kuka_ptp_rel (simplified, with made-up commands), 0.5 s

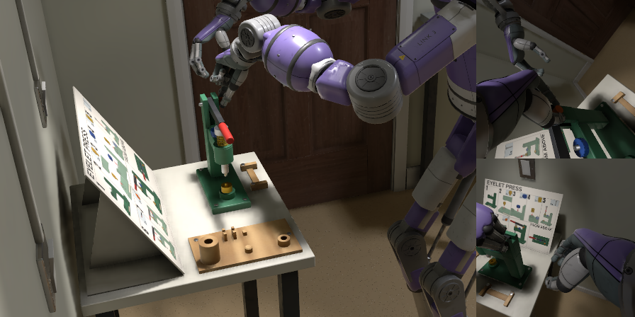R joints 44 50 -13 105 63 -68 29, 527 -252 218, 0 44 -90, 100 0 0, 32, tips 15 23 124, 21 70 125, 4 70 125, -12 71 122. L joints 81 14 -64 89 57 -60 -37, 543 -104 210, 45 -2 -89, 4 100 0, 7, tips 17 -32 125, 17 -63 126, 6 -45 63, -10 -43 56. Torso joints 470. Base. Camera 831 1398 904, -18 -86 -49, -97 24 -7

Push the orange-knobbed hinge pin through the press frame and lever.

R: PTP_REL {A1 -0.01, A2 0.01, A3 0.00, A4 0.07, A5 -0.03, A6 -0.02, A7 0.05}
R: GRIP(32.1)
L: PTP_REL {A1 -1.03, A2 2.14, A3 -0.03, A4 6.35, A5 -1.95, A6 -1.95, A7 4.00}
L: GRIP(21.5)
L: SET_thumb({thumb_x -1.2, thumb_y 10.8, thumb_z 0.2})
L: SET_index({index_x -1.1, index_y -10.2, index_z 0.3})
L: SET_middle({middle_x 0.0, middle_y 0.1, middle_z 6.0})
L: SET_ring({ring_x 0.0, ring_y 3.5, ring_z 7.6})
